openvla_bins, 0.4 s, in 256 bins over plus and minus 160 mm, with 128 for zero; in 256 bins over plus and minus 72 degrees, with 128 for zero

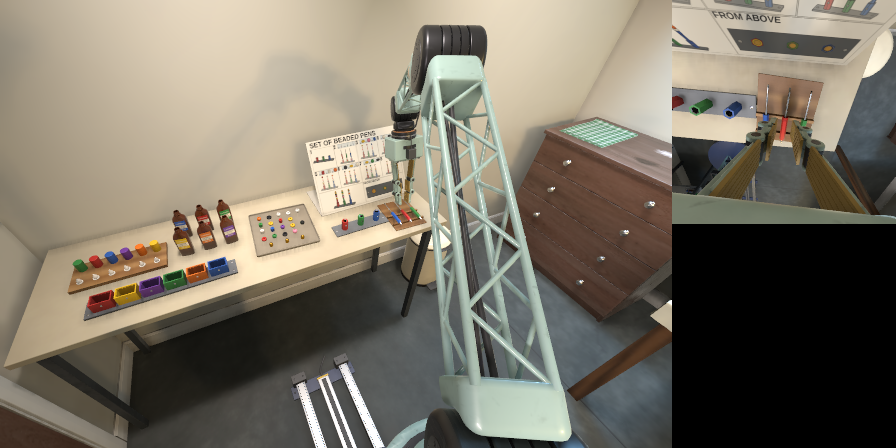R 270 -108 1193, 9 89 46, 93 -24 27, 28. Camera 803, 0 -74 -67

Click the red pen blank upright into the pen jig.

128 129 129 128 128 128 41
